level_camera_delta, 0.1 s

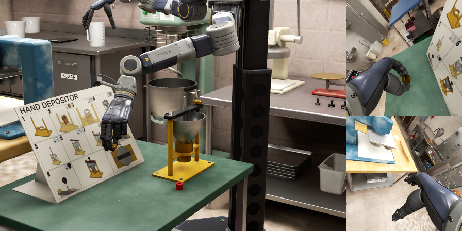R -311 222 2275, 0 100 0, -97 0 -25, 96, tips 15 -12 123, 21 106 124, 4 106 125, -13 107 122, -28 104 102. L -178 489 1484, -1 100 0, 30 0 95, 23, tips 15 -29 124, 23 -67 125, 6 -67 125, -10 -43 55, -22 -42 51. Base. Camera 1419, 0 26 97, 100 0 0

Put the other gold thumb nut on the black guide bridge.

R500500500t500500500 L512487509500483499485t500491498i499505499m500505498r500500500l501501501 B500500500
